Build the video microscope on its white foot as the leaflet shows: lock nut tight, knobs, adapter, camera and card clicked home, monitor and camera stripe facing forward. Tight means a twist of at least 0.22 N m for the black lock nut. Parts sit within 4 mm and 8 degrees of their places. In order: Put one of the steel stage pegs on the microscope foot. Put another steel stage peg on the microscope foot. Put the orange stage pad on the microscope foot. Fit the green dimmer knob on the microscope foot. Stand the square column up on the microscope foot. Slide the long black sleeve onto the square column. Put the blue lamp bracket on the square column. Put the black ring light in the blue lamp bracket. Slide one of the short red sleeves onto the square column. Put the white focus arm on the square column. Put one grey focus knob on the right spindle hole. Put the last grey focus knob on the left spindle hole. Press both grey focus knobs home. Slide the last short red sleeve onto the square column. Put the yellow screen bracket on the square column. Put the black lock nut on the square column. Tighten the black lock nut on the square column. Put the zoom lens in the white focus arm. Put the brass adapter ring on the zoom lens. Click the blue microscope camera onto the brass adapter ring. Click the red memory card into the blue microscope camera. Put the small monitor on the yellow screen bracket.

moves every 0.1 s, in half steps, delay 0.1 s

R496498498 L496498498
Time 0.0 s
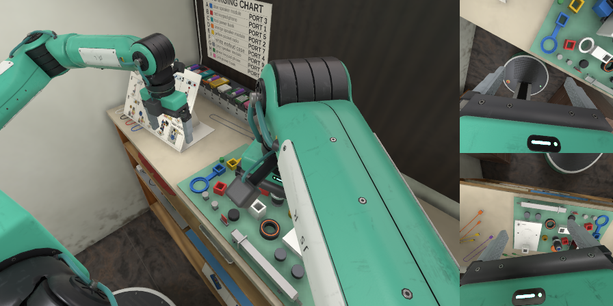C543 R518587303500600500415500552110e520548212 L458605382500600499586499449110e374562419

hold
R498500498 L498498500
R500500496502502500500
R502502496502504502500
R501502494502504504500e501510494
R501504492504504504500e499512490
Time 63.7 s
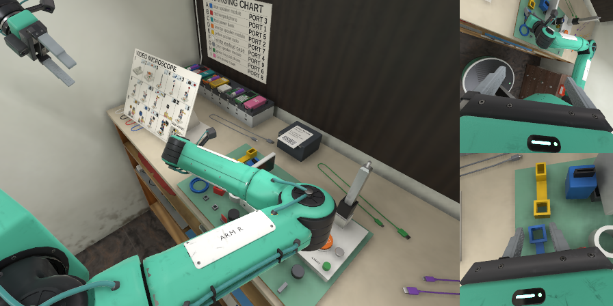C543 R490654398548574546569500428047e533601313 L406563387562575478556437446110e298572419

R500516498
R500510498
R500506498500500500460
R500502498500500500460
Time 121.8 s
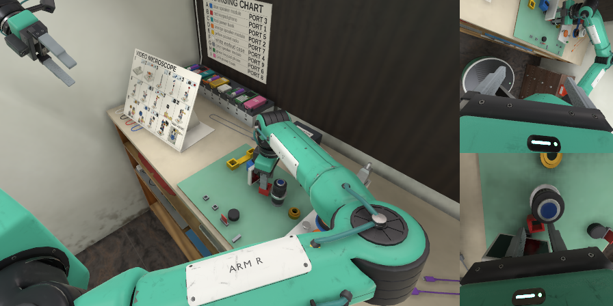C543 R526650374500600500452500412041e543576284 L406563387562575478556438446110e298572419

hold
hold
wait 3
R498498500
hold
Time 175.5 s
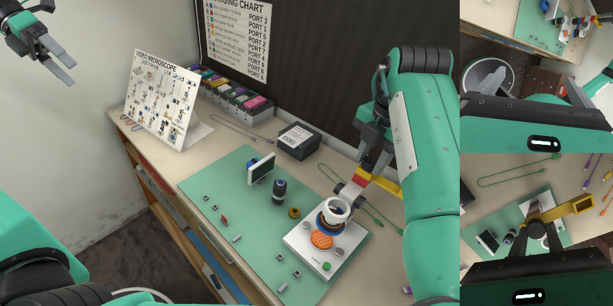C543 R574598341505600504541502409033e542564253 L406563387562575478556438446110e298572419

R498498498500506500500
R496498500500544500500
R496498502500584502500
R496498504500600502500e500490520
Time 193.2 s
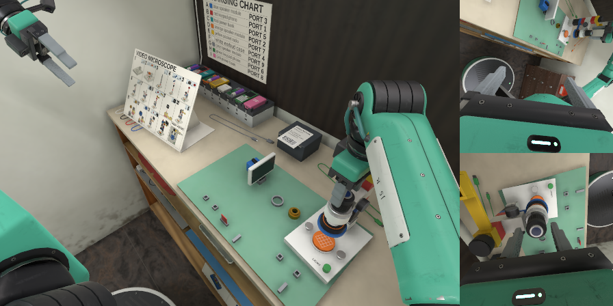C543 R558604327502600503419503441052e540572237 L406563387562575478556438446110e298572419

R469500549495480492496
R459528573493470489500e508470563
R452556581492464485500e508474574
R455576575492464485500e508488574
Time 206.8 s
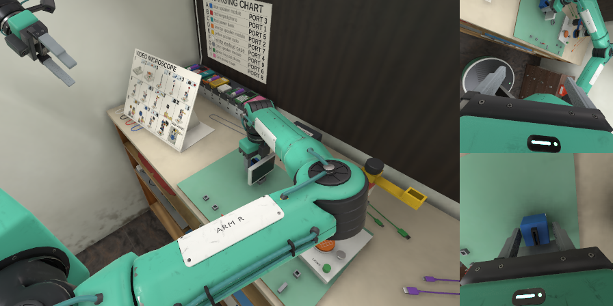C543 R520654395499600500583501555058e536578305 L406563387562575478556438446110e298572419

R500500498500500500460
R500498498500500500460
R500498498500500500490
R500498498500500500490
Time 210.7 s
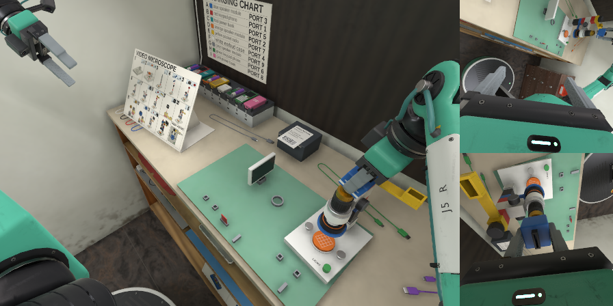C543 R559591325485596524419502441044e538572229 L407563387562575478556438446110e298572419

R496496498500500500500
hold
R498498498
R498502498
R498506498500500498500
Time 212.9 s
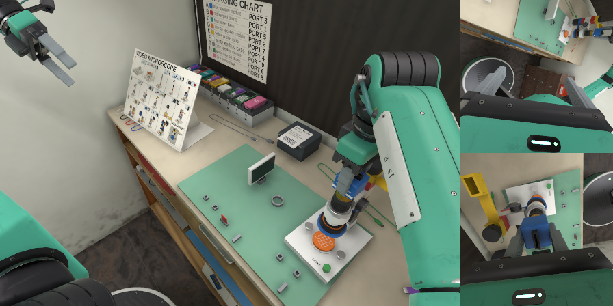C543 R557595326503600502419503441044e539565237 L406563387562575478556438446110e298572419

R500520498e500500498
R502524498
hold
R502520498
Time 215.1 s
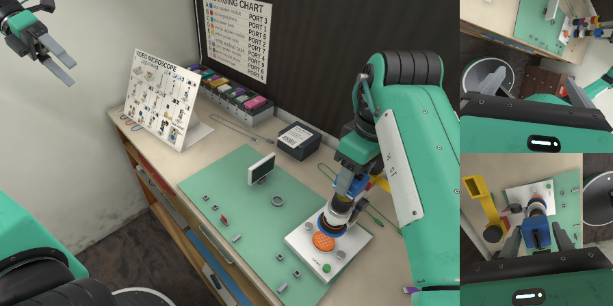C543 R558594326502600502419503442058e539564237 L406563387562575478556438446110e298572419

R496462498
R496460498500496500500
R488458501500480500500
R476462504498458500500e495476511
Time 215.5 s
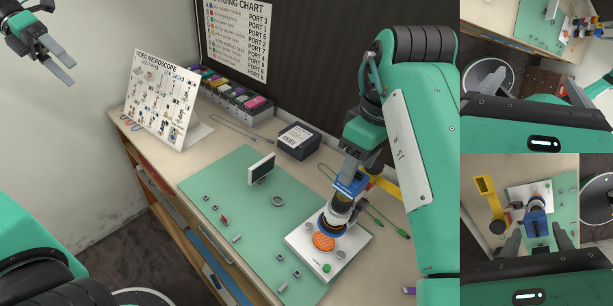C543 R557586326502600502421503439058e539562239 L406563387562575478556438446110e298572419

R457492510498440500500
R439524516498430498500
R435546517498424498500
R441554516498424500460
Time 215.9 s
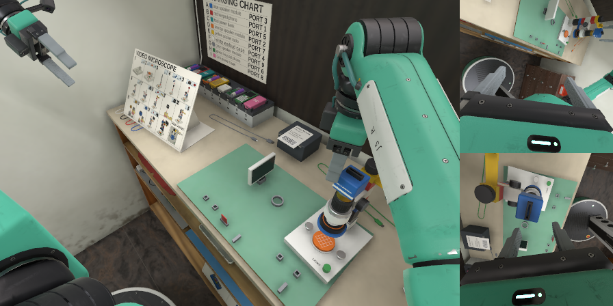C543 R547587329502600501458502409058e539560240 L406563387562575478556438446110e298572419

R443558514498424502460
R443558514500426502460e503506508
R443556516500426500500
R441554516500424500500
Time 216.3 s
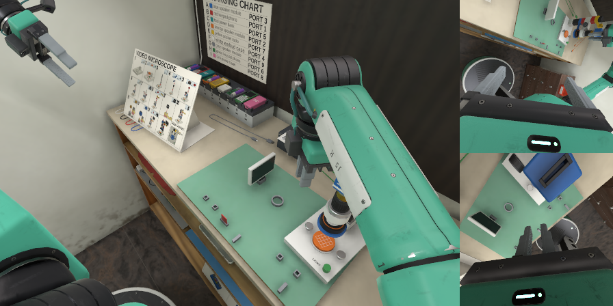C543 R535600333501600501514501401017e540563241 L407563387562575478556438446110e298572419

R441558516498424500500
R443558514498424500500
R445556514500426502500e505502526
R443556514500426502500
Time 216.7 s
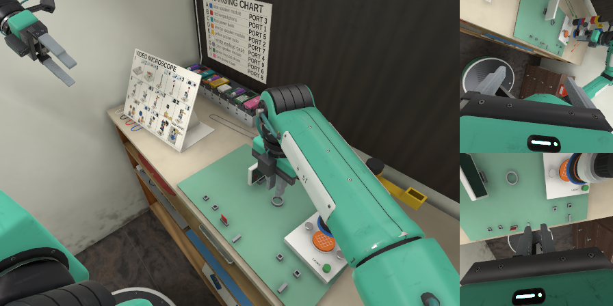C543 R523613337501600500567499426017e541565246 L406563387562575478556438446110e298572419

R443556514500426500500
R445558516500424500500
R445558516500424502500
R445556514500426502500e503502548
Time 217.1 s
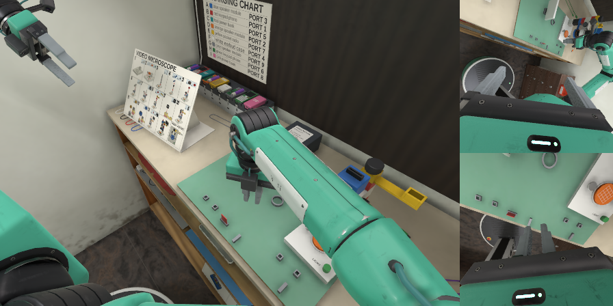C543 R510627341501600500597499475017e543566253 L406563387562575478556438446110e298572419

R445556514500426500500e503498550
R445558514500424500500
R451558513500428502500
R461554512500436502500
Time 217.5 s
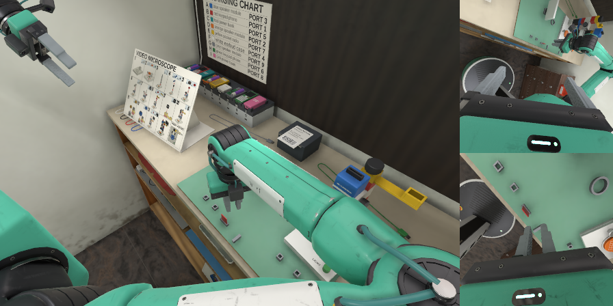C543 R499640345501600500595500532017e544567264 L406563387562575478556438446110e298572419

R473546507500450500500
R482534502500464500500e500508524
R492518499500480502500e499504512
hold
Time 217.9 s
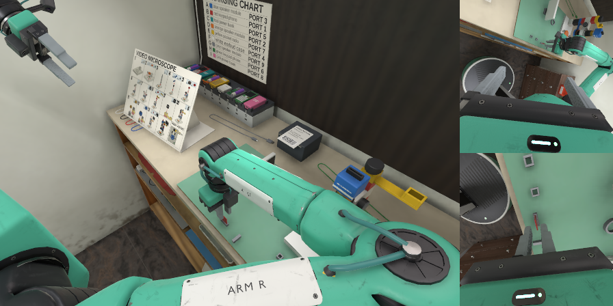C543 R493649346500600499578500563017e544570272 L406563387562575478556438446110e298572419

R500498498502500500500
hold
hold
hold
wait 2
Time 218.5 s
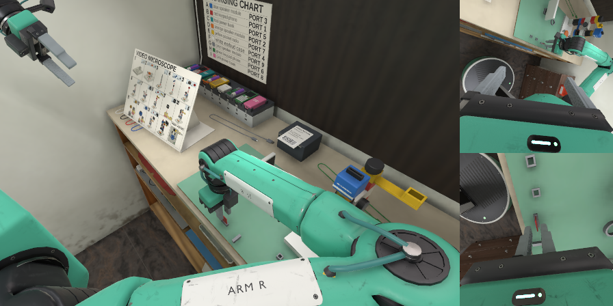C543 R493649346500600500577500563017e544571272 L406563387562575478556438446110e298572419

R500498500
hold
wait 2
R500506498
R500516496
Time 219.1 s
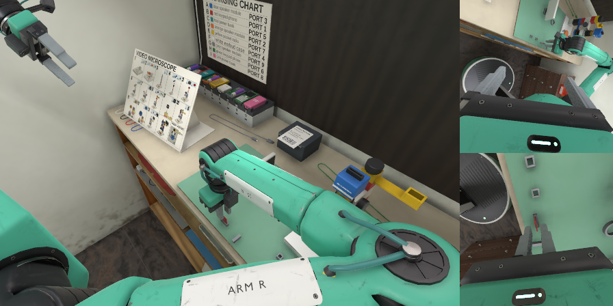C543 R493649346500600500577500563017e544570272 L406563387562575478556438446110e298572419

R498518498
R498516498
R500516498
R500516498
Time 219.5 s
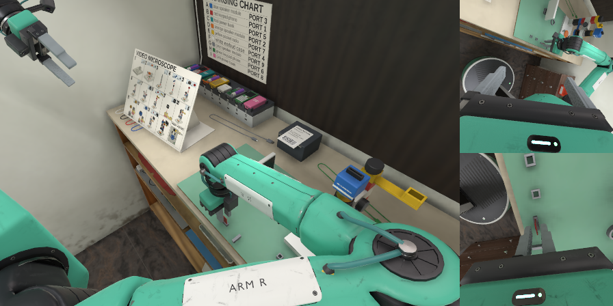C543 R493653346500600500577500563017e544572273 L406563387562575478556438446110e298572419

R500512498
R500506498500500500483
hold
hold
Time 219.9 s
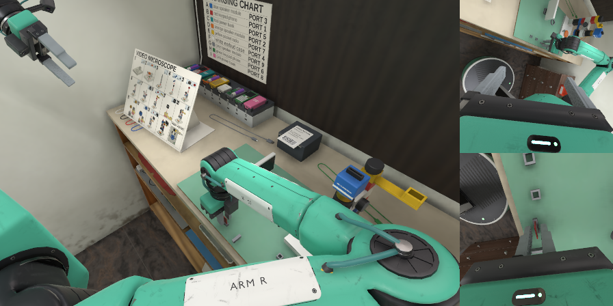C543 R494656346500600500577500563009e544574274 L406563387562575478556438446110e298572419

hold
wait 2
R498496498
R498484498
R500470498500502500500
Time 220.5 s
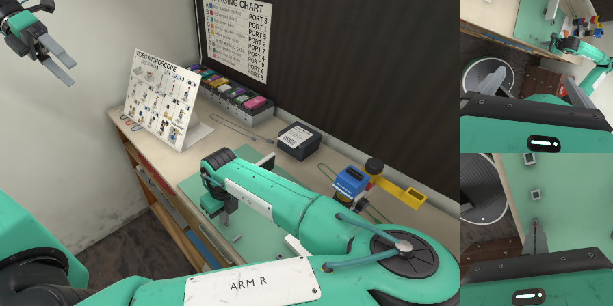C543 R493656346500600500577500563001e544574274 L406563387562575478556438446110e298572419

R500460498502520502500e495482492
R498454500504542502500
R498444498504560504500
R500436498503572506500
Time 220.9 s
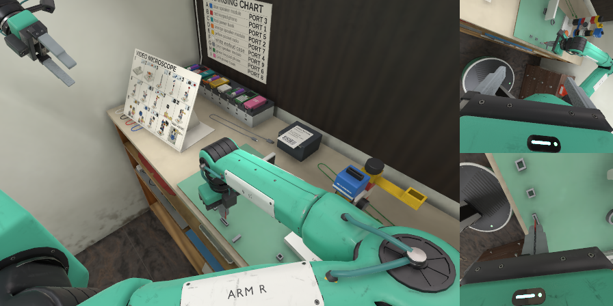C543 R493646346499600502589500545001e544570271 L406563387562575478556438446110e298572419

R504432498503578506500e496476476
R508432497503578506500e495474472
R516434494501576506500e497478466
R523436492501576508500
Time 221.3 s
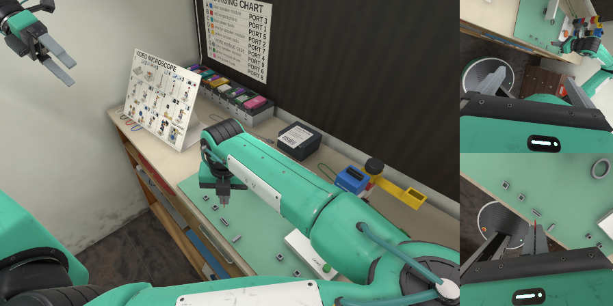C543 R495632346496600506599504488001e543565264 L406563387562575478556438446110e298572419

R529440489501576508500
R537444488501576508500
R543450486501576510500
R545454483501576510500e494500456
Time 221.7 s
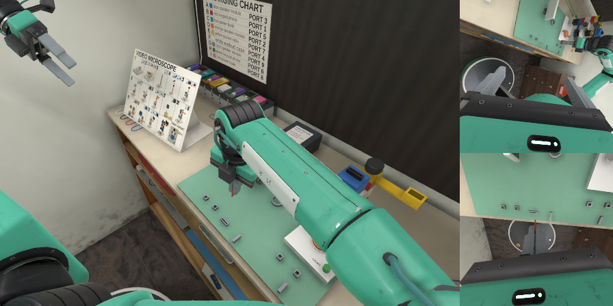C543 R502619344494599509575511435001e542564254 L406563387562575478556438446110e298572419

R549454483499576510500e494500458
R549458483499576512500e494506464
R551458485499576512500e495506466
R551458483497576512500
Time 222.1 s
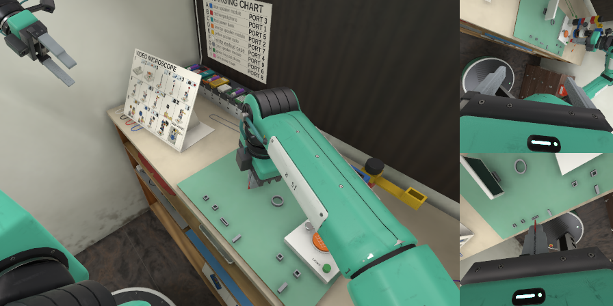C543 R513609340491599514524516404001e541565244 L406563387562575478556438446110e298572419

R551458483497574514500
R551458483497574514500
R551460483495574515500
R551460483496576517500
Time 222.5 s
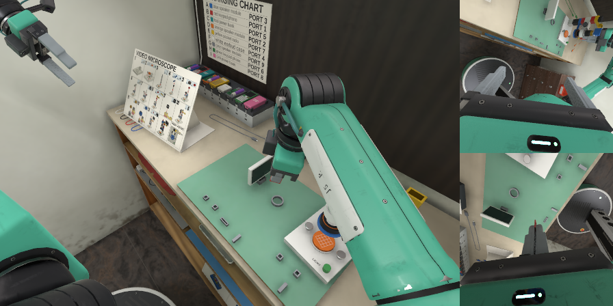C543 R525600337489598518467513407001e540568237 L406563387562575478556438446110e298572419

R549458483496576517500e494496484
R552456481496570517500e495492486
R568444477497544510500
R584434471498518504500
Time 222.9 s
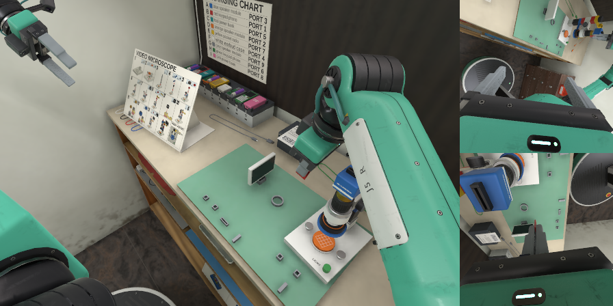C543 R538591332487597521422503437001e539568233 L406563387562575478556438446110e298572419

R582440472
R570452475
R551476483
R531496489
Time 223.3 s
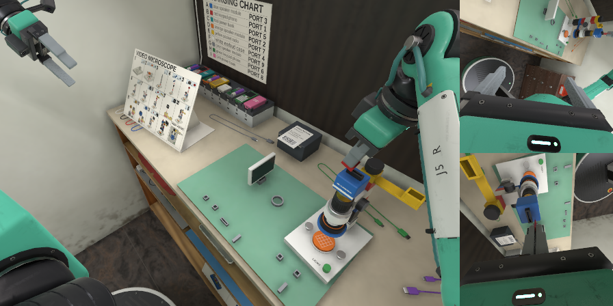C543 R555579327486597522419502441001e539566234 L407563387562575478556438446110e298572419

R514502495
R504498498
hold
hold
hold
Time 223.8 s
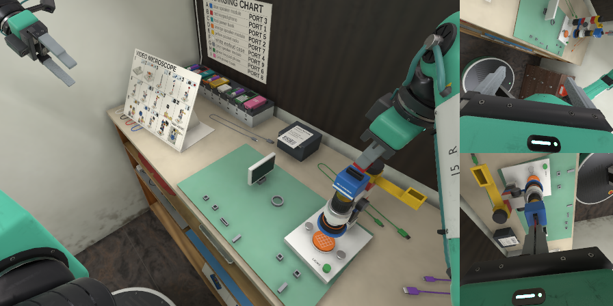C543 R558580326487597521420502440001e539566234 L406563387562575478556438446110e298572419

hold
R496498500
R494498501
hold
hold
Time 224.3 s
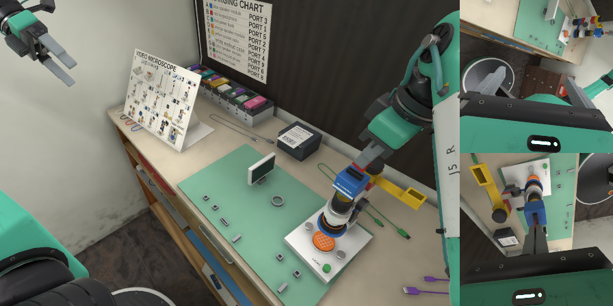C543 R558580326487597521420502440001e539566234 L406563387562575478556438446110e298572419

hold
R496502498
R496508498502502500500
R496510498
R498508498
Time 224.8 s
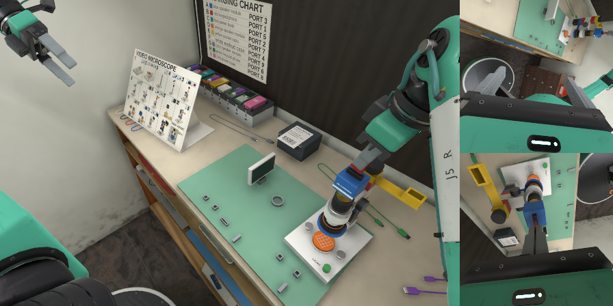C543 R557581326487597522419503441001e539567234 L406563387562575478556438446110e298572419

hold
R498504500
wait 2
R498496500
R500490500
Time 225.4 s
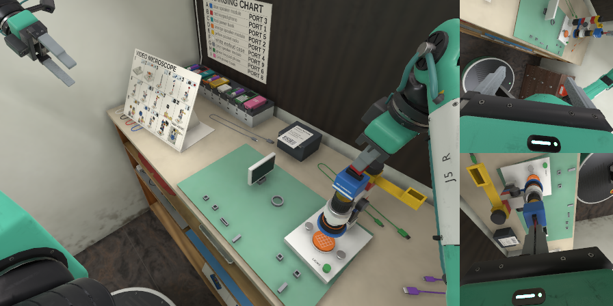C543 R557581326487597522419503441001e539567233 L406563387562575478556438446110e298572419

hold
R496500498
R496506498
R498508498
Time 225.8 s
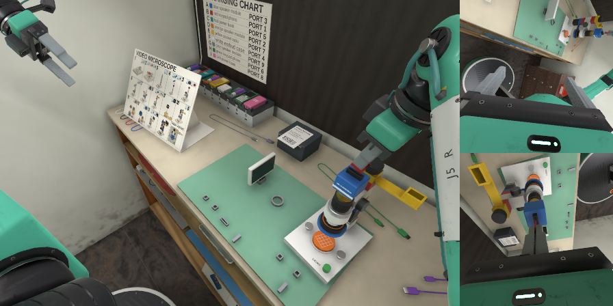C543 R557581326487597522419503441001e539567234 L406563387562575478556438446110e298572419

hold
hold
R498498498500500498500
hold
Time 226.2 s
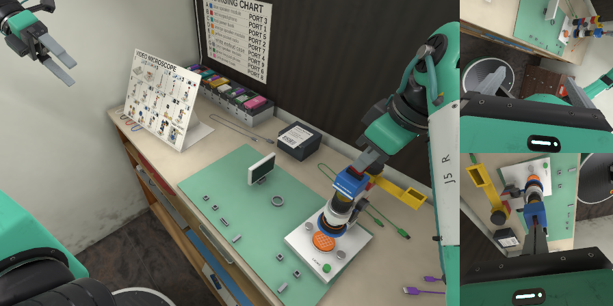C543 R558582326487597522419503441001e539568233 L407563387562575478556438446110e298572419

hold
R498498498
R498498496496500498500
R498500496487502493500e499482512
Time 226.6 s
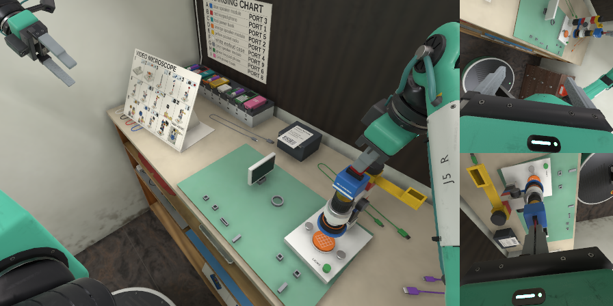C543 R558582326488597522419503441001e539568233 L406563387562575478556438446110e298572419

R496504500480502484500
R496506502476500480500
R496508500476500482500
R496510500485500489500
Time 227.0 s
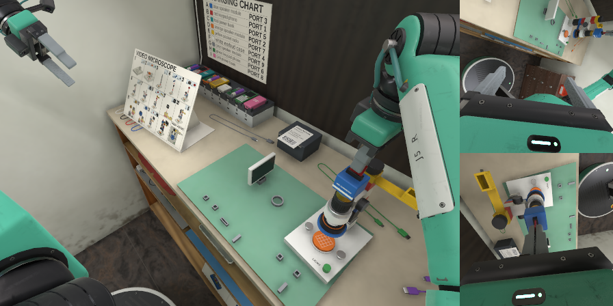C543 R557583326499600507419503441001e539563237 L406563387562575478556438446110e298572419

R496516500494500497500
R498516500
R498512500
hold
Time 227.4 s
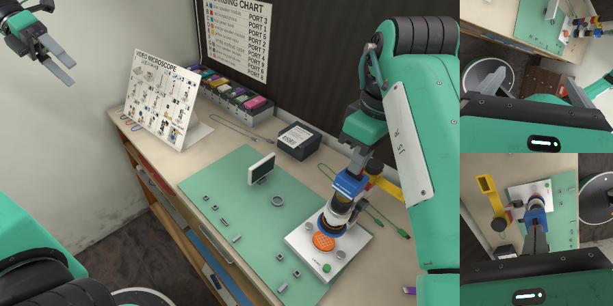C543 R557585326502600502419503441001e539561240 L406563387562575478556438446110e298572419

hold
R500500498
R500492498
R498490498
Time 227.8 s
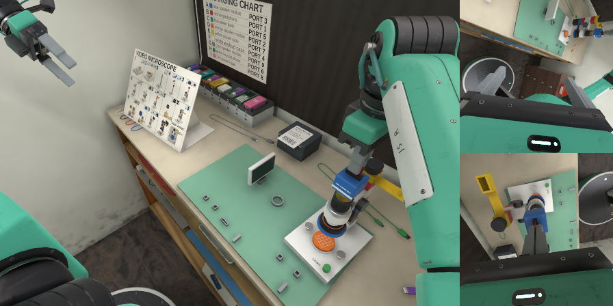C543 R557585326502600502419502441001e539561240 L406563387562575478556438446110e298572419

hold
hold
hold
hold
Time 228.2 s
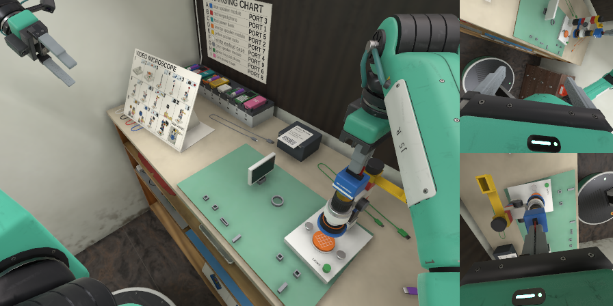C543 R557584326502600502419502441001e539561240 L406563387562575478556438446110e298572419

hold
R498498500
R498500500500500500515
R498500500
hold
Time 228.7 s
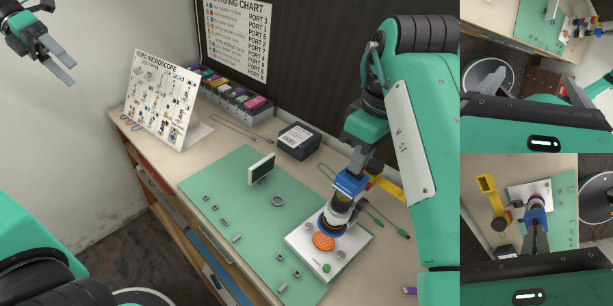C543 R557584327501600502419502441015e539561240 L406563387562575478556438446110e298572419

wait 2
R498496498
R496490498
R496470498e495478507
R494456503500498500500e493470513
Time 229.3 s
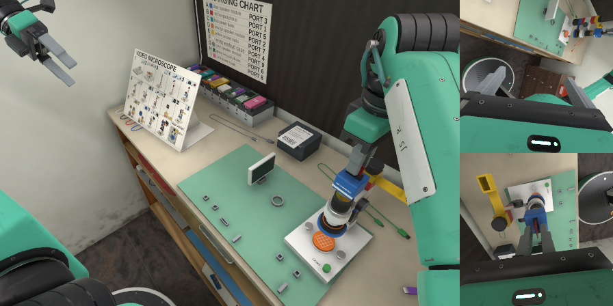C543 R557584327501600502419502441016e539561240 L406563387562575478556438446110e298572419

R482472522500484500500e499476526
R470504543498466500500
R460536562498452498500
R453558575500444500512
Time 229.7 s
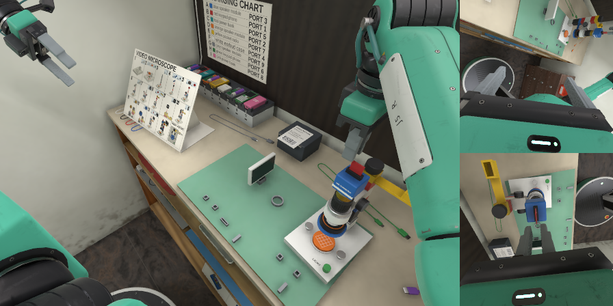C543 R554579332501600501428501431016e538556245 L406563387562575478556438446110e298572419

R452570577500440500500
R451572575500438500500
R453570575500440500500
R454570577500440500500e501500572
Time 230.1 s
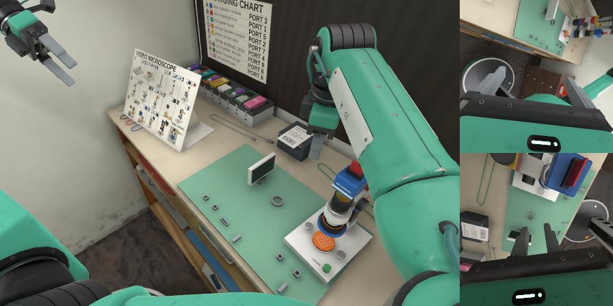C543 R544594349501600500465501406028e540556257 L406563387562575478556438446110e298572419

R452572577500438500500e500504574
R451570575500440500500e498510579
R453572575500440502500e496516583
R455572575502440502500e492518583
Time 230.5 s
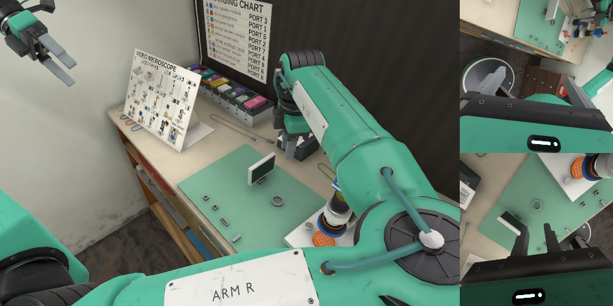C543 R534610366501600500511500401028e540557273 L406563387562575478556438446110e298572419

R457572569502442500500e492524577
R462568560502448500500
R474558543502458500500
R486544524500470500500
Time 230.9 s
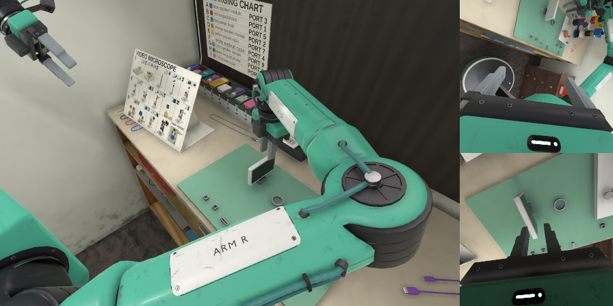C543 R525626382500600500552500414028e539562290 L406563387562575478556438446110e298572419

R493522509502484500500
R498506500
hold
R500498498500500500500
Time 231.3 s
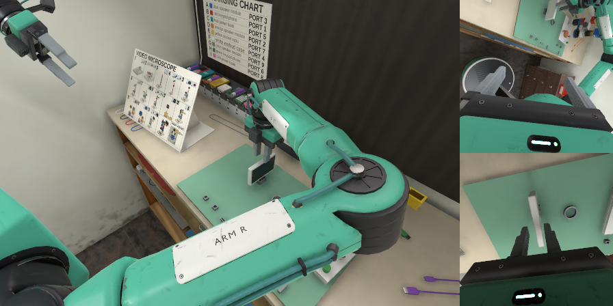C543 R523633385500600500564500423028e538565294 L406563387562575478556438446110e298572419

hold
hold
R500506498
R502518498
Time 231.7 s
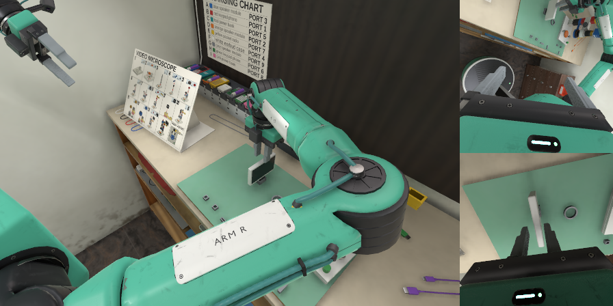C543 R523633385500600500564500423028e538565294 L406563387562575478556438446110e298572419

R502538498
R500552498
R498544496
R500524496
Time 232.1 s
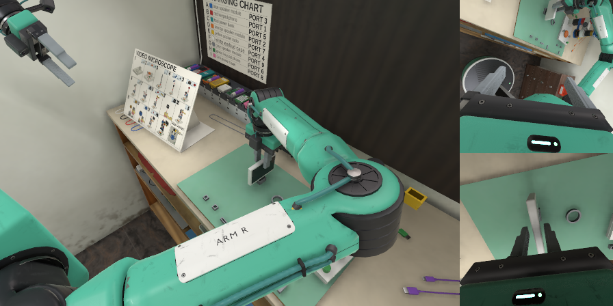C543 R523641385500600500564500423028e539569295 L406563387562575478556438446110e298572419

R500510498
R498504498500500500472
hold
R500500498
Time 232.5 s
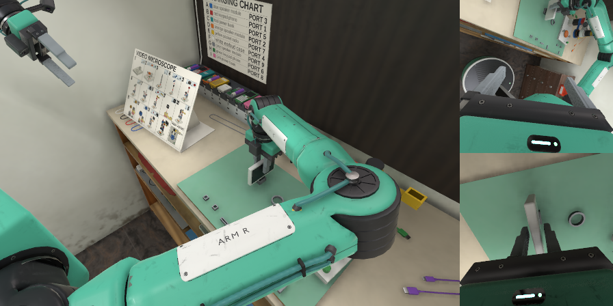C543 R523644385500600500564500423027e539570295 L406563387562575478556438446110e298572419

hold
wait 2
R500496500
R500478500
R500454498500502500500
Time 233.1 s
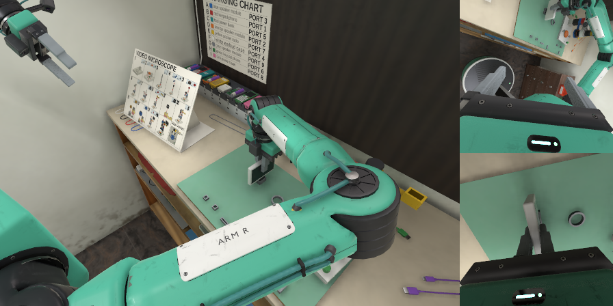C543 R523645385500600500564500423014e539570295 L406563387562575478556438446110e298572419

R508436497504516500500e497472490
R523428494506532497500e498466480
R551422489506546497500e501472472
R579424484508554499500e505480465
